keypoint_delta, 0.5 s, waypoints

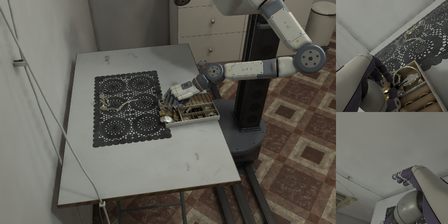R -178 477 1341, 8 11 -99, -99 13 -7, 96, tips 15 -12 123, 21 106 124, 4 106 125, -13 107 122, -28 104 102. L 1 829 962, -34 94 -7, 92 34 20, 4, tips 17 -33 106, 18 -61 108, 6 -43 72, -10 -42 64, -21 -38 58. Base. Camera 858, -1 66 75, 100 2 0

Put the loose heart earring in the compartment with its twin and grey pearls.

L488479501485495491476484485t500504501i499496500m500500501r500502502l500499501 B500500500
